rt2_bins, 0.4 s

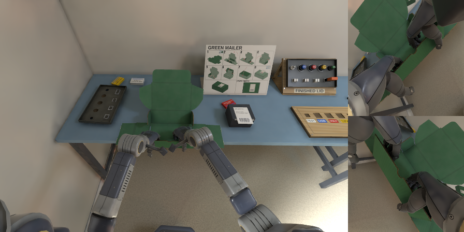R 526 2 816, 3 1 -100, 86 51 4, 61, tips 15 9 125, 21 86 126, 4 84 125, -13 85 122, -28 87 109. L 479 125 836, 0 0 -100, -98 22 0, 59, tips 15 -11 124, 20 -86 125, 4 -84 125, -12 -84 121, -27 -86 109. Base. Camera 109 5 1503, 65 4 -75, 6 -100 0

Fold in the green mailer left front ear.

0 128 128 128 128 128 128 99 128 128 128 128 127 128 128 128 128 128 128 128 128 128 128 128 128 128 128 128 128 107 128 128 128 128 131 128 128 128 128 128 128 128 128 128 128 128 128 128
